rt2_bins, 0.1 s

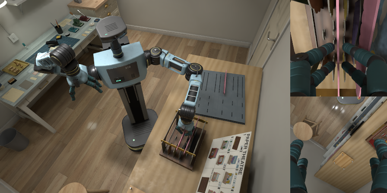R 367 -185 570, 0 0 -100, 0 100 0, 112, tips 19 -66 131, 19 66 131, -19 66 131, -19 -66 131. L 543 260 204, -1 0 -100, 70 72 -1, 12, tips 19 13 131, 19 -14 131, -19 -13 131, -19 13 131. Base. Camera 949 36 1162, -61 5 -79, 25 96 -13

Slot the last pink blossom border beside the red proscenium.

0 128 128 128 128 128 128 0 128 128 128 128 128 128 128 128 128 128 128 128 128 128 128 128 128 128 219 128 128 128 128 128 128 128 129 128 128 128 128 128 128 128
